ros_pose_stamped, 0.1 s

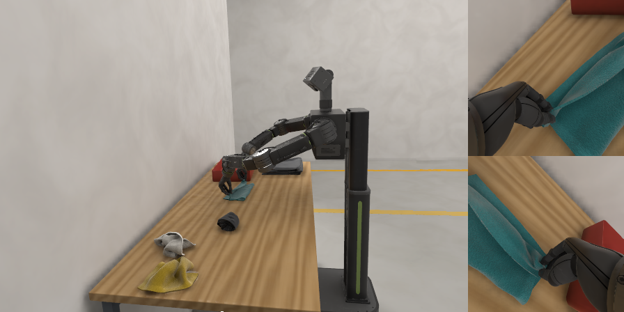R 538 -205 45, -33 1 -94, 94 -4 -33, 0, tips 13 37 103, 19 47 106, 3 44 103, -10 42 102, -24 42 92. L 584 39 45, -36 -5 -93, -90 27 33, 0, tips 13 -33 106, 19 -45 106, 4 -43 107, -10 -39 102, -23 -40 92. Base. Camera 162 1840 676, 20 -95 -22, -98 -20 -6
right_pose: {position: {x: 0.5381, y: -0.2053, z: 0.0449}, orientation: {x: -0.713, y: -0.681, z: 0.117, w: 0.120}}
right_gripper: {position: 0.0000}
right_thumb: {thumb_x: 0.0126, thumb_y: 0.0367, thumb_z: 0.1028}
right_index: {index_x: 0.0187, index_y: 0.0475, index_z: 0.1058}
right_middle: {middle_x: 0.0032, middle_y: 0.0444, middle_z: 0.1034}
right_ring: {ring_x: -0.0100, ring_y: 0.0415, ring_z: 0.1022}
right_little: {little_x: -0.0236, little_y: 0.0425, little_z: 0.0921}
left_pose: {position: {x: 0.5839, y: 0.0389, z: 0.0455}, orientation: {x: 0.598, y: -0.780, z: -0.091, w: 0.159}}
left_gripper: {position: 0.0000}
left_thumb: {thumb_x: 0.0129, thumb_y: -0.0327, thumb_z: 0.1058}
left_index: {index_x: 0.0188, index_y: -0.0447, index_z: 0.1060}
left_middle: {middle_x: 0.0042, middle_y: -0.0429, middle_z: 0.1070}
left_ring: {ring_x: -0.0101, ring_y: -0.0386, ring_z: 0.1018}
left_little: {little_x: -0.0230, little_y: -0.0398, little_z: 0.0917}
base: {forward: 0.0000, left: 0.0000, turn_left: 0.000}

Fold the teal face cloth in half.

right_pose: {position: {x: 0.5497, y: -0.2073, z: 0.0415}, orientation: {x: -0.711, y: -0.669, z: 0.148, w: 0.158}}
right_gripper: {position: 0.0006}
right_thumb: {thumb_x: 0.0138, thumb_y: 0.0457, thumb_z: 0.0994}
right_index: {index_x: 0.0174, index_y: 0.0375, index_z: 0.1021}
right_middle: {middle_x: 0.0034, middle_y: 0.0447, middle_z: 0.1038}
right_little: {little_x: -0.0235, little_y: 0.0424, little_z: 0.0921}
left_pose: {position: {x: 0.5963, y: 0.0375, z: 0.0421}, orientation: {x: 0.588, y: -0.776, z: -0.128, w: 0.186}}
left_thumb: {thumb_x: 0.0146, thumb_y: -0.0532, thumb_z: 0.0981}
left_index: {index_x: 0.0173, index_y: -0.0344, index_z: 0.1020}
left_middle: {middle_x: 0.0038, middle_y: -0.0358, middle_z: 0.1035}
left_little: {little_x: -0.0230, little_y: -0.0405, little_z: 0.0916}
base: {forward: 0.0000, left: 0.0002, turn_left: 0.000}
